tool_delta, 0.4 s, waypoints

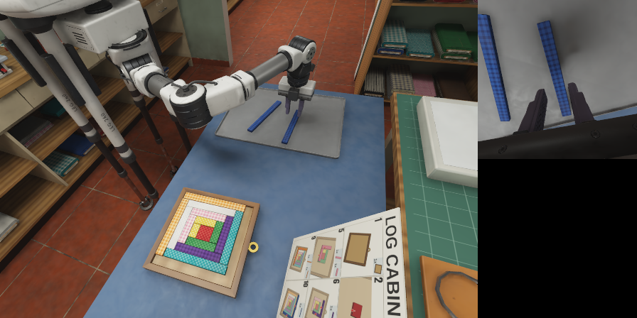R 151 557 675, -1 100 0, 91 1 -42, 32. Base. Camera 638, -7 77 64, 100 9 0

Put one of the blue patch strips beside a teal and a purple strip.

R500500559499501500500
